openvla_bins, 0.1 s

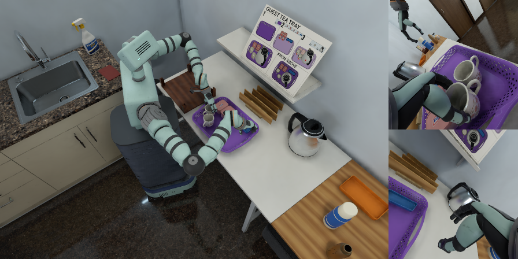R 277 12 1312, 8 56 83, 96 -26 9, 47, tips 12 9 104, 18 69 105, 4 69 105. L 101 -136 1593, 8 56 83, -59 -64 49, 60, tips 13 -3 105, 18 -75 106, 3 -76 105. Base. Camera 1318, -8 -56 -83

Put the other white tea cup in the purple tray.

128 128 128 128 128 128 147 128 128 128 128 128 128 128 128 128 128 129 130 128 128 128 143 128 127 128 128 128 128 128 128 128 128 128 128
